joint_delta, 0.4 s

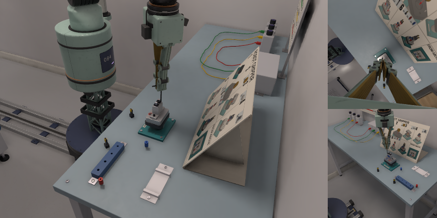R joints 32 33 109 -1 38 101, 633 -381 179, -1 -1 -100, 74 -67 0, 3. Torso joints 159. Camera 928 -1038 629, -31 73 -61, 91 41 2

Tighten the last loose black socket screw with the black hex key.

R501502498507503882497
